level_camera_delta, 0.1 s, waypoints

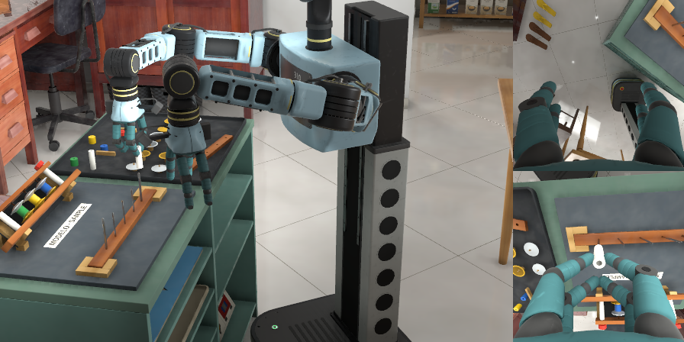R -328 772 1762, 1 100 1, -24 1 -97, 10, tips 19 -12 130, 19 14 131, -19 7 128, -19 -6 128. L -147 671 1345, 0 100 0, -36 0 93, 112, tips 19 66 131, 19 -66 131, -19 -66 131, -19 66 131. Base. Camera 947, -1 43 90, 100 2 0

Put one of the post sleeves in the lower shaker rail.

R500505499499498501490t500502500i500494498m500503501r500497501 L500500501500500500500 B500500500
